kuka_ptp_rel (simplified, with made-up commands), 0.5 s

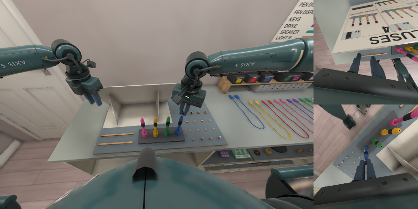R joints 110 41 -111 117 -79 77 103, 394 -144 211, 0 0 -100, 51 86 0, 7. L joints 107 50 -105 103 -81 86 -151, 463 239 233, 1 1 -100, -36 -93 -1, 28. Torso joints 407. Base. Head -4 46. Camera 110 -6 556, 70 -5 -71, -8 -100 0

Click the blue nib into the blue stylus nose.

R: PTP_REL {A1 -0.43, A2 -0.18, A3 -0.16, A4 0.09, A5 -0.53, A6 -0.36, A7 -0.01}
R: GRIP(0.5)
